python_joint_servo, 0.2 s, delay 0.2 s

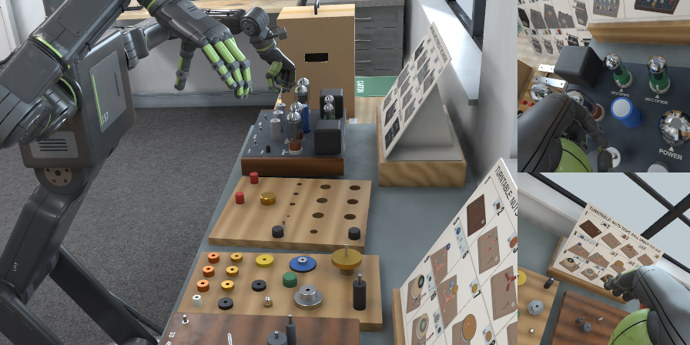R joints 131 65 -85 105 -93 104 -129, 422 -337 453, 0 0 -100, 97 -26 0, 96, tips 15 -12 123, 21 106 124, 4 106 125, -13 107 122, -28 104 102. L joints 98 84 -95 109 73 -81 74, 429 437 182, -12 -26 -96, -68 -68 27, 0, tips 18 -36 106, 19 -53 107, 6 -45 64, -10 -42 57, -22 -41 52. Torso joints 438. Base. Camera 650 -1253 735, -16 89 -42, 99 14 -7
right.servo_j([2.280, 1.136, -1.482, 1.840, -1.616, 1.819, -2.244])
right.gripper.move(0.096)
right.move_thumb(0.015, -0.012, 0.123)
right.move_index(0.021, 0.106, 0.124)
right.move_middle(0.004, 0.106, 0.125)
right.move_ring(-0.013, 0.107, 0.122)
right.move_little(-0.028, 0.104, 0.102)
left.servo_j([1.719, 1.459, -1.665, 1.894, 1.277, -1.410, 1.288])
left.gripper.move(0.000)
left.move_thumb(0.018, -0.036, 0.106)
left.move_index(0.019, -0.053, 0.107)
left.move_middle(0.006, -0.045, 0.064)
left.move_ring(-0.010, -0.042, 0.057)
left.move_little(-0.022, -0.041, 0.052)
torso.move(0.438)
base.move(0.000, 0.000, 0.000)

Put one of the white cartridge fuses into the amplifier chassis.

right.servo_j([2.280, 1.135, -1.482, 1.838, -1.616, 1.819, -2.245])
left.servo_j([1.669, 1.537, -1.630, 1.603, 1.392, -1.337, 0.964])
left.move_thumb(0.018, -0.039, 0.104)
left.move_index(0.020, -0.049, 0.105)
left.move_middle(0.006, -0.044, 0.065)
left.move_ring(-0.010, -0.041, 0.057)
left.move_little(-0.022, -0.042, 0.052)
